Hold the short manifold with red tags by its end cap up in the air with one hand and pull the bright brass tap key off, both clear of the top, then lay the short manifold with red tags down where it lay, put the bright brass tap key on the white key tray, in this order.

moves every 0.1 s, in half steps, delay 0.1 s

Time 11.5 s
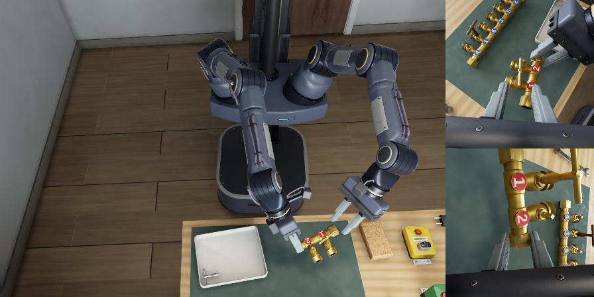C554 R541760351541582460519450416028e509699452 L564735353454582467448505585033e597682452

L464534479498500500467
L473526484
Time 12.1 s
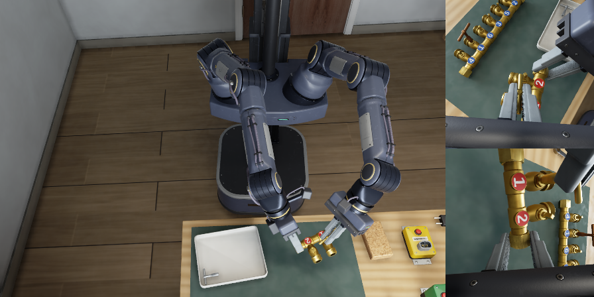C554 R541760351541582460519450416028e509699452 L556743348454582466448506585006e592689446

L498496502
L496490502
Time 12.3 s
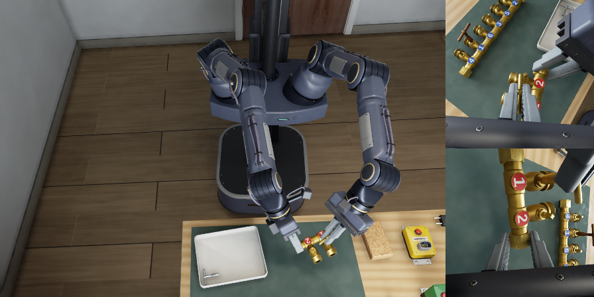C554 R541760351541582460519450416028e509699452 L557743348454582466448506585006e592689446

L494482502
R498496504500500498500 L492472503
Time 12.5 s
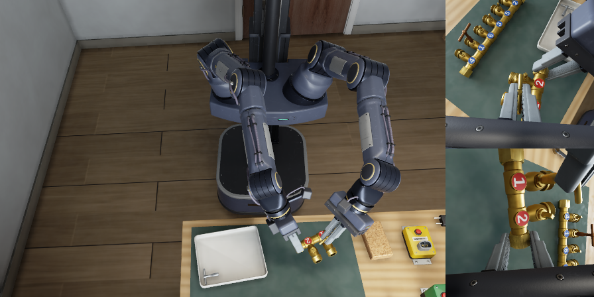C554 R541760351541582460519449416028e509699452 L557743348454582466448506585006e592689446

R498500504 L492460503
L494452504
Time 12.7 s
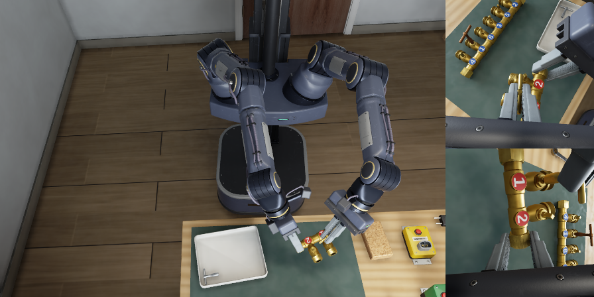C554 R541759351542581460518449416028e508698452 L556740348454582466448506585006e591689446

L505458510
L509470511
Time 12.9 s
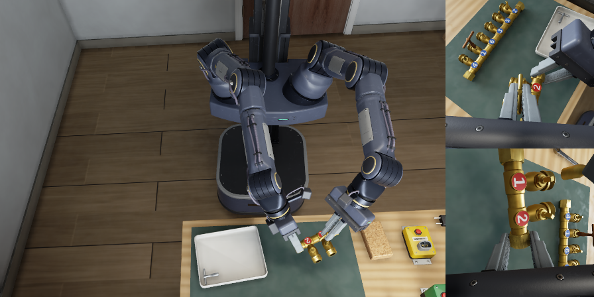C554 R541760351541582460519450416028e509699452 L556735348454582466448506585006e590688446

L507482510
hold
